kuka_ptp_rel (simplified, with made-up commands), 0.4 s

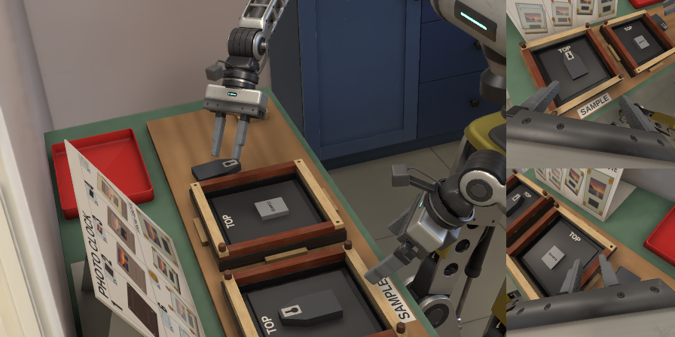R joints 95 64 -115 108 -92 29 -5, 495 -211 111, 44 47 -76, 74 -68 1, 31. L joints 9 73 -19 134 -109 55 2, 388 213 143, 45 -46 -77, -71 -71 0, 110. Torso joints 437. Base. Camera 872 1083 955, -26 -79 -55, -93 36 -8

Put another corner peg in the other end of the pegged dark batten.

R: PTP_REL {A1 -0.69, A2 16.53, A3 1.28, A4 3.19, A5 6.00, A6 3.35, A7 -12.59}
